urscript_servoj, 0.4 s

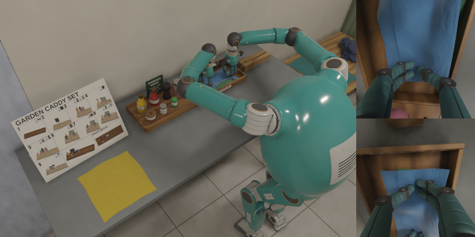R joints 100 43 -70 85 -97 88 62, 557 -76 855, 5 1 -100, -100 -2 -5, 3, tips 0 -11 146, 12 10 147, -12 10 147. L joints 102 45 -73 86 -95 86 -117, 559 86 857, 6 0 -100, -100 0 -6, 4, tips 0 11 146, 12 -10 146, -12 -10 147. Torso joints 415. Base. Camera -451 974 2074, 55 -39 -74, -58 -81 0
servoj([1.7460, 0.7588, -1.2156, 1.4883, -1.6906, 1.5371, 1.0861]) # right
rq_move(248) # right
set_thumb([0.000, -0.011, 0.146]) # right
set_index([0.012, 0.010, 0.147]) # right
set_middle([-0.012, 0.010, 0.147]) # right
servoj([1.7779, 0.7918, -1.2707, 1.5009, -1.6591, 1.5026, -2.0450]) # left
rq_move(247) # left
set_thumb([0.000, 0.011, 0.146]) # left
set_index([0.012, -0.010, 0.146]) # left
set_middle([-0.012, -0.010, 0.147]) # left
set_torso([0.415])
set_base([0.000, 0.000, 0.0000])

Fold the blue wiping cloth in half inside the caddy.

servoj([1.7431, 0.7571, -1.2171, 1.4865, -1.6930, 1.5340, 1.0853]) # right
rq_move(249) # right
servoj([1.7731, 0.7898, -1.2731, 1.4990, -1.6632, 1.4975, -2.0458]) # left
set_index([0.012, -0.010, 0.147]) # left
